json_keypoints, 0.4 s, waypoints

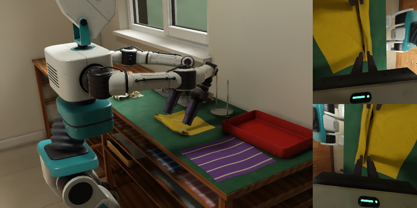R 467 -141 42, -49 -1 -87, 87 1 -49, 16. L 466 30 41, -49 0 -87, -87 -1 49, 16. Base. Camera -341 -1401 702, 43 83 -35, 88 -48 -5
{"right": {"points": [526.3, -140.3, 146.6, 451.5, -141.1, 51.1, 482.8, -140.9, 33.3]}, "left": {"points": [525.0, 30.3, 145.8, 450.5, 30.1, 50.0, 481.9, 30.3, 32.4]}, "base": [0.0, 0.0, 0.000]}

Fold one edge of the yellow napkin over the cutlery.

{"right": {"points": [532.5, -139.8, 156.3, 469.4, -140.6, 52.7, 502.6, -140.4, 38.8]}, "left": {"points": [530.9, 31.0, 155.1, 467.3, 30.7, 51.7, 500.4, 30.9, 37.6]}}
